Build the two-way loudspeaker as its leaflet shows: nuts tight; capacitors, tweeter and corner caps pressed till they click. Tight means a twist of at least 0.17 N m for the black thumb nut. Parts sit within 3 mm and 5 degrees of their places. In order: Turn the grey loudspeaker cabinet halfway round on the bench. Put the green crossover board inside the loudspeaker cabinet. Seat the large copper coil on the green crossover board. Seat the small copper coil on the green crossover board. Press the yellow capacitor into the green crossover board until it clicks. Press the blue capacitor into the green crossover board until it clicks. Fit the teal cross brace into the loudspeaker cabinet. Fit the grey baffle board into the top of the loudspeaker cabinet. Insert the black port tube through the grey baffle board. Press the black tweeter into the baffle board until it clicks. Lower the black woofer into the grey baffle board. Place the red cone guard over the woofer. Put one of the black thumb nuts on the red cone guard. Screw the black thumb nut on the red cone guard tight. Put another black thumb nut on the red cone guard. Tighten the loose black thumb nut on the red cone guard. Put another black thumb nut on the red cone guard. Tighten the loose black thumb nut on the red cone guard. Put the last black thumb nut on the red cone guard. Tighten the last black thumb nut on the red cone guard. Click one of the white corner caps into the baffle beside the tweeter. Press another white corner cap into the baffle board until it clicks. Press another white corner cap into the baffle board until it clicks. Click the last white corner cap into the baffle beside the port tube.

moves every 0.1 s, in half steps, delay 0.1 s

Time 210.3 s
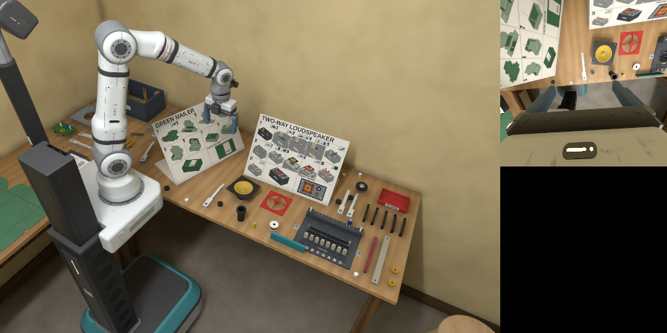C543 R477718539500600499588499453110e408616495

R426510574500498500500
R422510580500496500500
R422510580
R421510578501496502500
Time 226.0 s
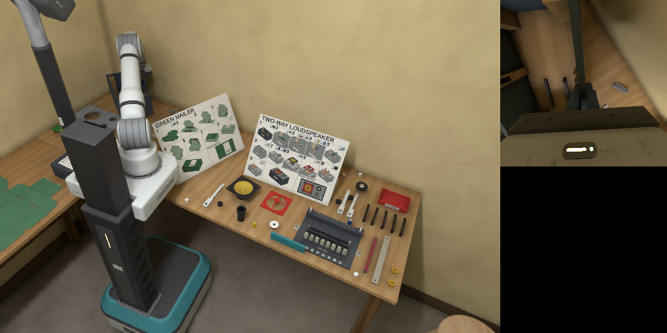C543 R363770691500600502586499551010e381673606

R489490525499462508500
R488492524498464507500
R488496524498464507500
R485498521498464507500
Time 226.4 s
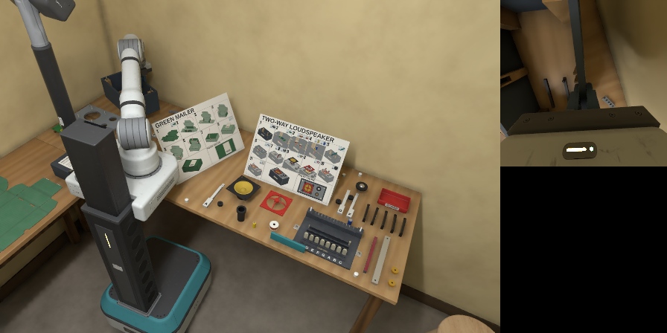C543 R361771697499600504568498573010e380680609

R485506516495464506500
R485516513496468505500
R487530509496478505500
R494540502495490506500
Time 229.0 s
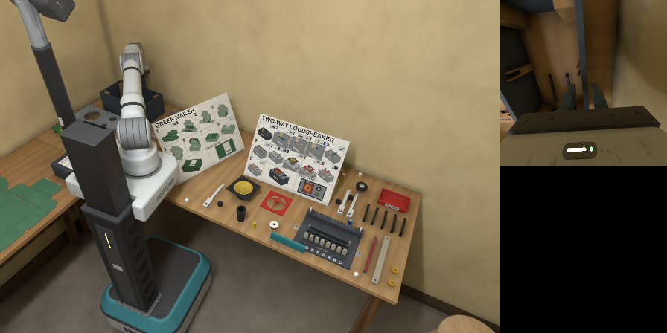C543 R358776701500600500546500589030e378693612

R468440474
R445450456
R425466441
R415480435500502500500
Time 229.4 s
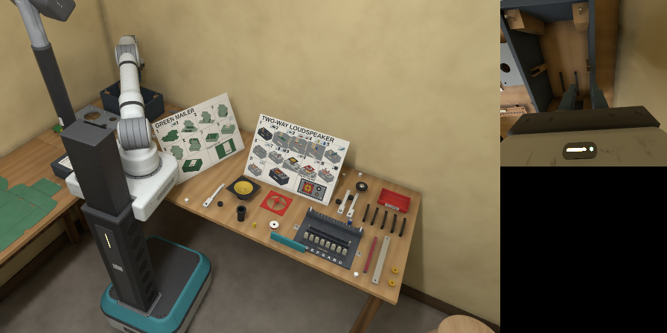C543 R350765694500600501546500589030e374679607

R412492433
R410500432
R410508432
R412516433
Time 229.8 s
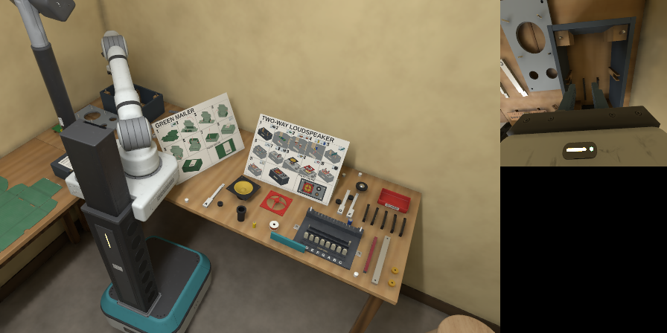C543 R332764680500600501547499588030e364670600

R413522435500502500500
R414526437
R414526437
R414528437
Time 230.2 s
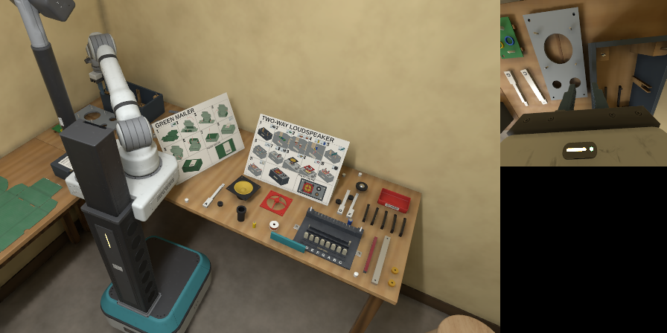C543 R314769667500600501548499588030e354669594

R413528435
R411530436
R412528438
R415528438
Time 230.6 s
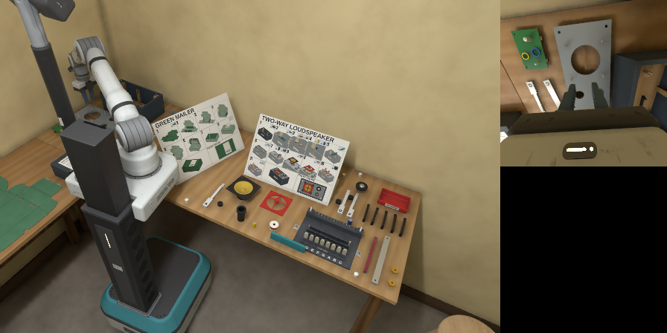C543 R295775654500600501548499588030e344672588

R414528437
R414530437
R419526443500500500500
R431524449
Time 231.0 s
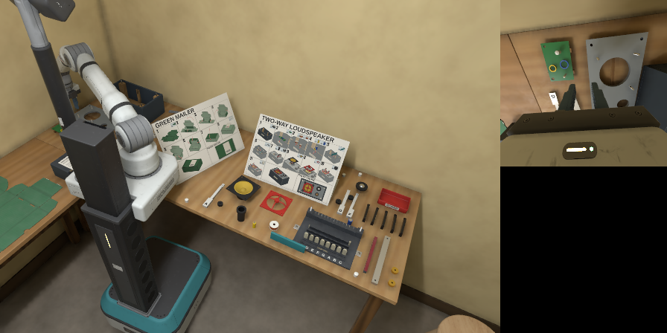C543 R278781641500600501548499588030e334677582

R444518461
R464512474
R481506487
R494502495
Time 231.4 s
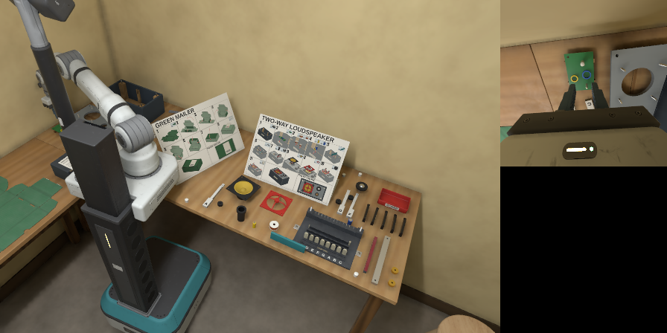C543 R268784633500600501548499588030e329682579

hold
hold
hold
hold
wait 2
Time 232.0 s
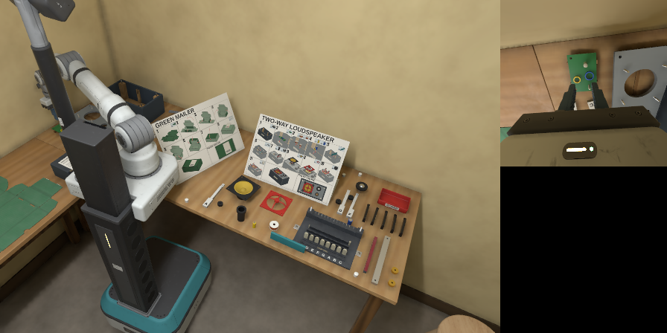C543 R267784633500600501548500588030e329682579

R500508500500500500540
R498518501500500500540
R498528501499500498540
R497532500499500498540
R497534500500500500540
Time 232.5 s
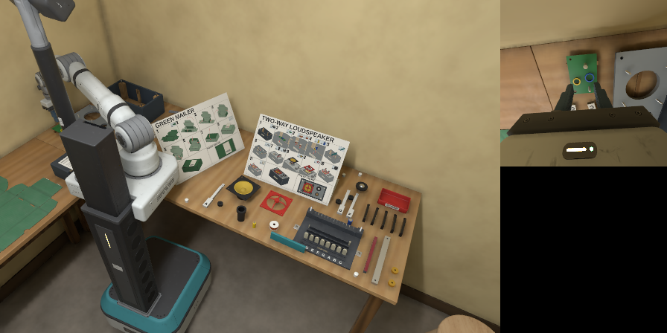C543 R267788633501600500548500588048e328686580

R497534502500500500536
R498534501
R500536500
R500534500
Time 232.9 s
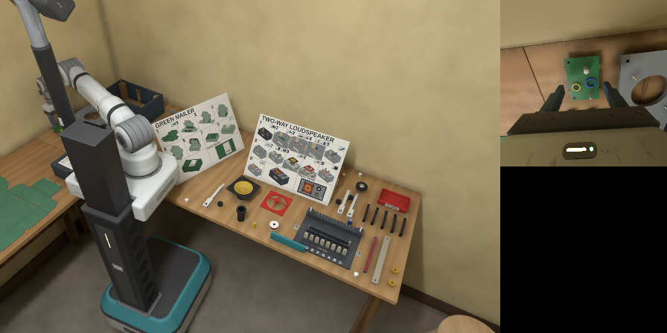C543 R266795633501600500548500588084e327691581

R502534499
R500528500
R500522500
R500512500
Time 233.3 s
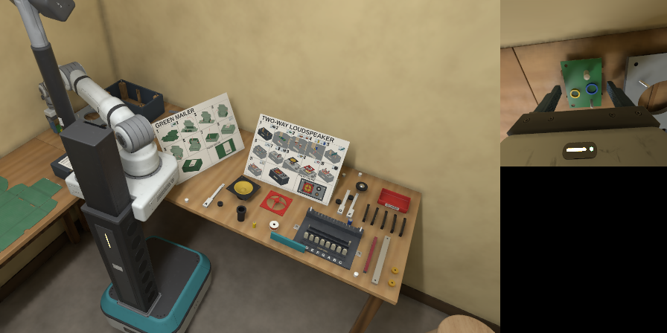C543 R267802633501600500548500588088e326696581

hold
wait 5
R500500500500500500460
R500500500500500500460
R500500500500500500460
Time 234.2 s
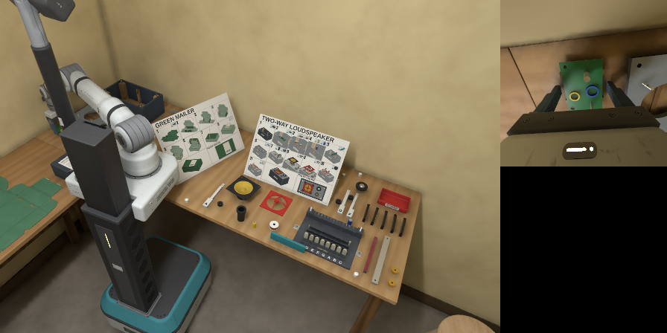C543 R267803633501600500548500588088e326696582

R500500500500500500460
R500500500500500500460
R500500500500500500490
R500500500500500500490
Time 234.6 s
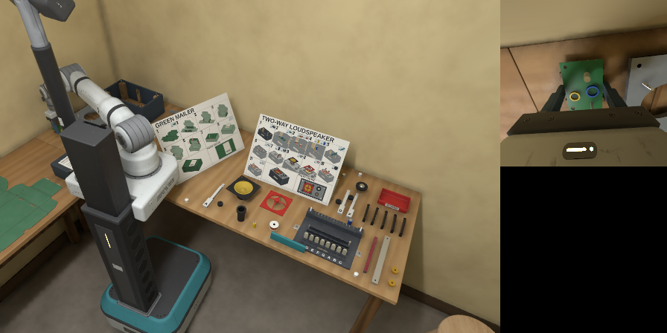C543 R266803633501600500548500588071e326696582

R500500500500500500490
R500494500
R500484500
R500466500
R500444500
R501424502500504500500
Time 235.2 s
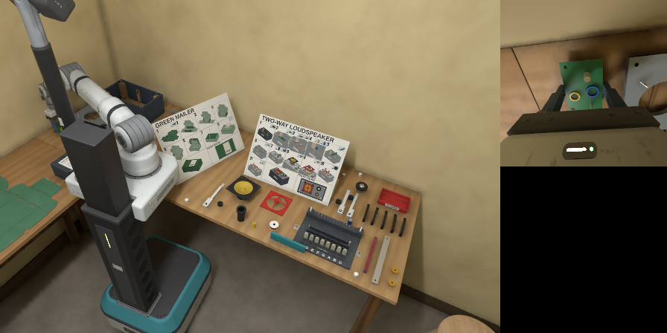C543 R266799633501600500548500588071e327692581

R508414504500508500500
R519414513500516500500
R534422522500528500500
R544434530500538500500
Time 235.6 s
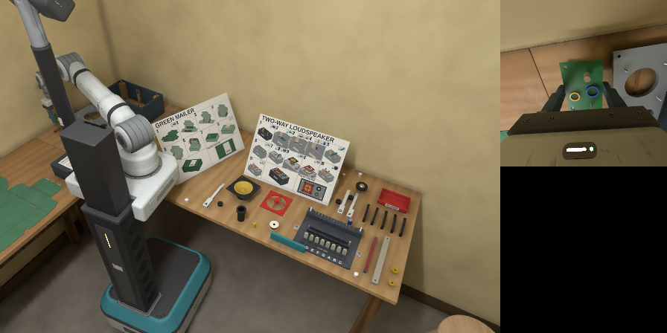C543 R269782635500600500555500583071e331679580

R547446530500540500500
R547454530500540500500
R545460531500540500500
R545464531500540500500
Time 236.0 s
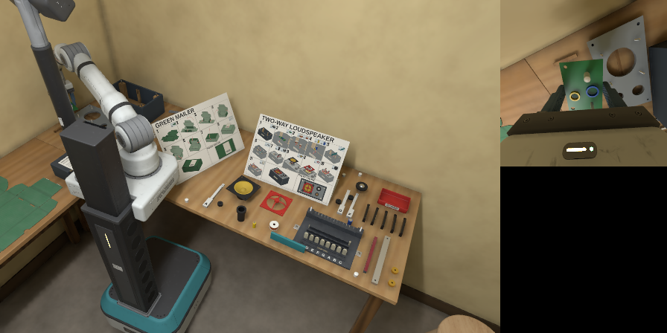C543 R279771642500600500577500564071e338671582

R544466530500540500500
R544470530499542498500
R544472530499542498500
R542474531500540500500
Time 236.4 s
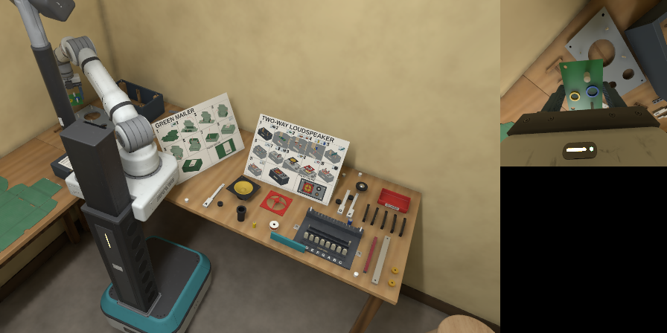C543 R288764648500600500592500539071e344667584

R541476529500540500500
R543478528502540499500
R541480529502540499500
R541482529500540500500
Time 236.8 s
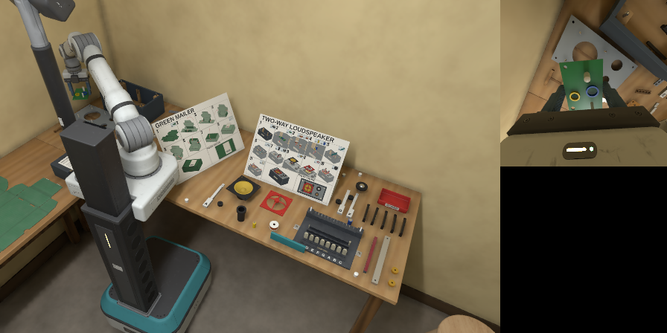C543 R297760654500600500599500511071e349664587

R540484528500540500500
R542486526500540500500
R542486526500540500500
R541486529500540500500
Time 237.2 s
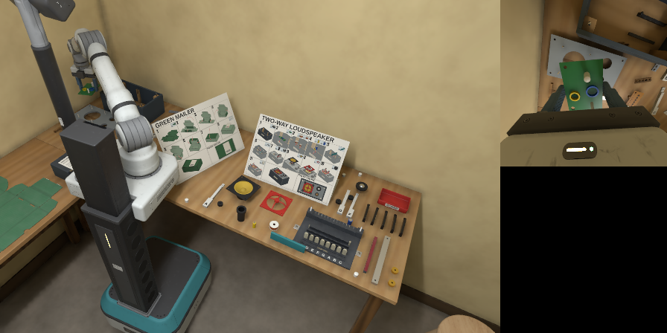C543 R305757660500600500598500482071e354662589

R538486529500540500500
R540488528502540499500
R541490525502540499500
R542492524500540500500
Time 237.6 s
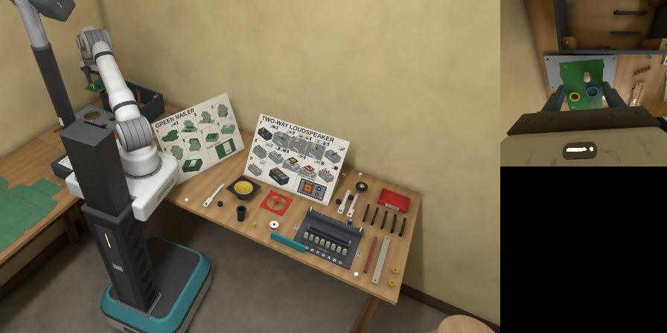C543 R313754666500600500589500455071e358662591

R542494524500540500500
R542496524500540500500
R540498520500540500500
R541500519500540500500
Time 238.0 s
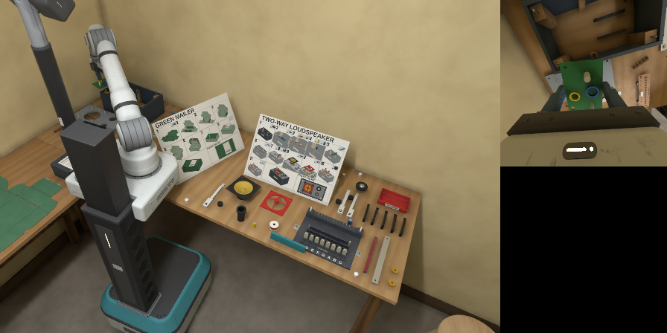C543 R322753671500600500573500431071e362662594

R542502516499540498500
R542504516499540498500
R542508514502542499500
R544510512502542499500
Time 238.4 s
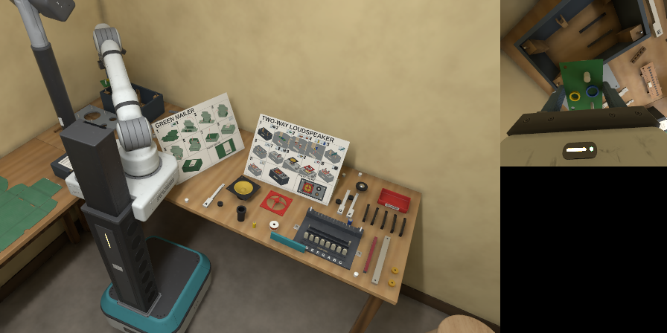C543 R330754674500600500550500413071e366662595

R544512510500540500500
R543516508500540500500
R542520506500540500500
R542520504500540500500
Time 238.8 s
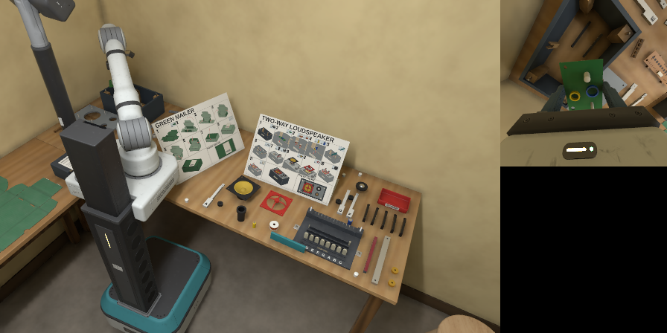C543 R340757677500600500522500402071e371662597

R546524501500540500500
R547530500500540500500
R546534498500540500500
R545540497502540499500
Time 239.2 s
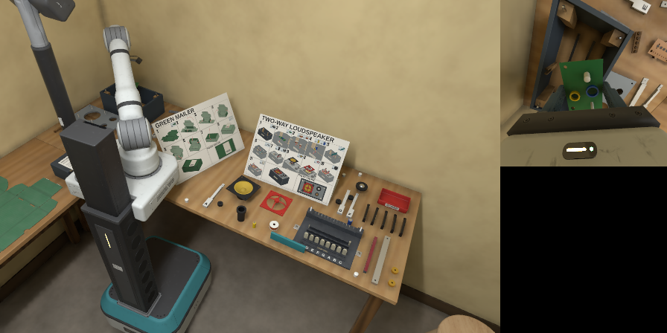C543 R349762677500600500493500400071e375662599

R545546497502540499500
R543558498499540498500
R543574498499540498500
R536584498500532500500
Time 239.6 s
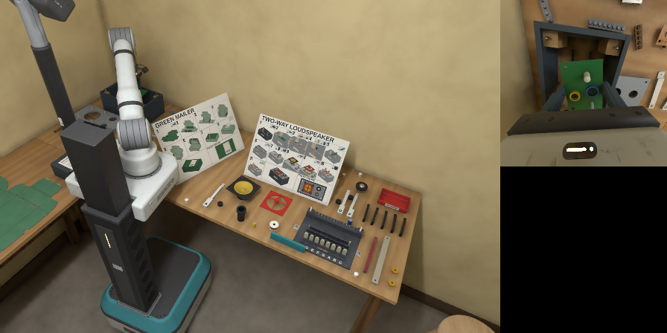C543 R358773677500600500465500406071e378666602

R523586498500520500500
R512572499500510500500
R504550499
R502526499
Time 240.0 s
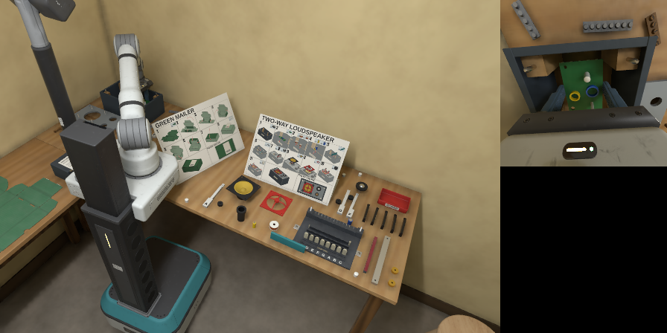C543 R362790677500600499453500412071e379674606

hold
hold
hold
hold
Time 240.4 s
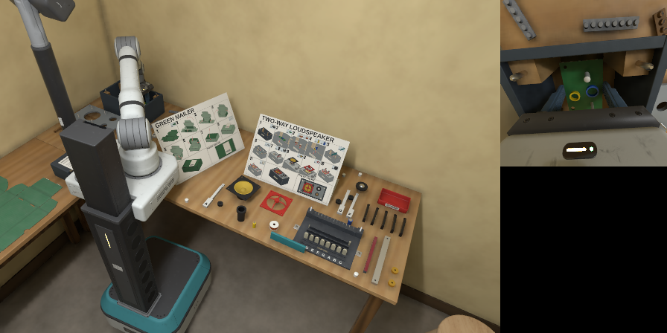C543 R362792676500600500453500412071e379674607

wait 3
R495506504501500502500
R489514505
R485524506501502502500
R485530506501502502500
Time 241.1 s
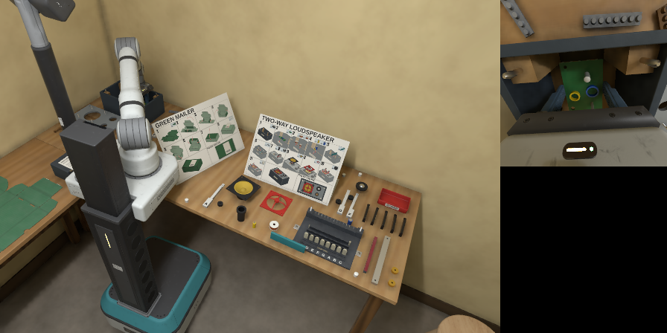C543 R361795677499600500452500412071e378677608

R491530504
R497530502
R498524501
R500520500
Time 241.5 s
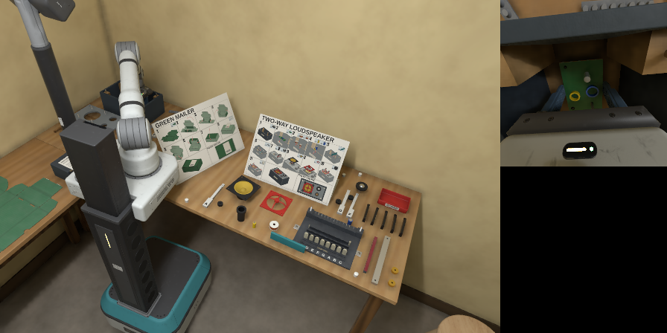C543 R359801678499600501452500412071e378682609

hold
hold
R500502500
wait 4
R502502499500500500510
R502502499500500500508
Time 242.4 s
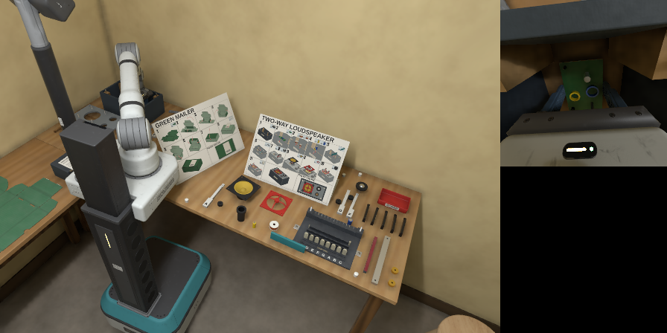C543 R359802678499600501452500412071e377683609

hold
R500500500
R500494500
R500486500
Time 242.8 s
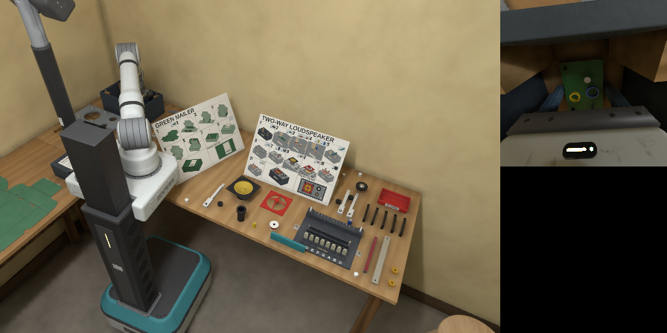C543 R359802678499600501452500412079e377683609

R500476500
R500468500
R500456500
R500440500
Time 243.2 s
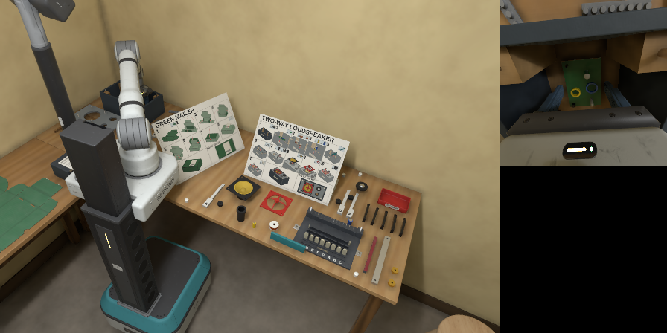C543 R360796678499600501452500412079e378678608

R502420496
R509402488
R519394476
R532400459
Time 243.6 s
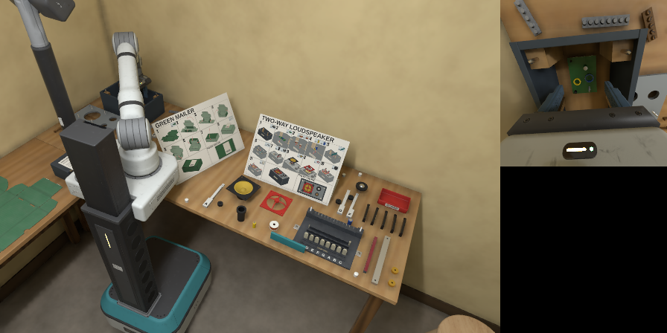C543 R361777676499600501452501412079e380664602

R543410446
R551420438498498501500
R558428433
R561436428
